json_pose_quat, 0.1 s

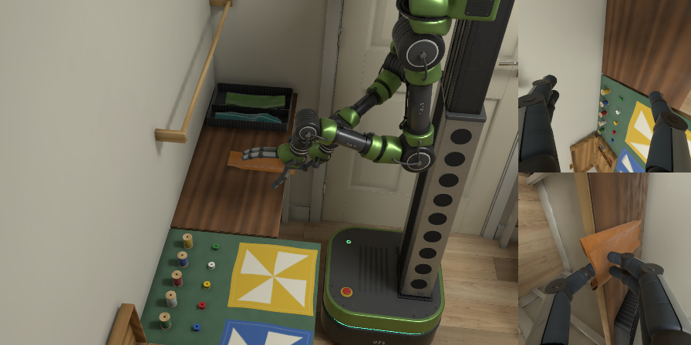R 412 -11 13, 85 1 -53, 53 0 85, 9, tips 0 -13 146, 12 13 147, -12 13 147. L 483 260 212, 79 0 -61, -61 0 -79, 126, tips 0 75 145, 12 -74 147, -12 -74 146. Base. Camera 297 1669 1506, 10 -73 -68, -99 -14 0
{"right": {"position": [0.412, -0.011, 0.013], "rotation": [0.343, 0.616, 0.619, 0.346], "gripper": 0.009, "thumb": [0.000, -0.013, 0.146], "index": [0.012, 0.013, 0.147], "middle": [-0.012, 0.013, 0.147]}, "left": {"position": [0.483, 0.260, 0.212], "rotation": [0.313, -0.636, 0.634, -0.310], "gripper": 0.126, "thumb": [0.000, 0.075, 0.145], "index": [0.012, -0.074, 0.147], "middle": [-0.012, -0.074, 0.146]}, "base": [0.000, 0.000, 0.000]}

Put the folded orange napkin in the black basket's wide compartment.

{"right": {"position": [0.410, -0.012, 0.010], "gripper": 0.000, "thumb": [0.000, -0.008, 0.146], "index": [0.012, 0.007, 0.147], "middle": [-0.012, 0.008, 0.147]}}
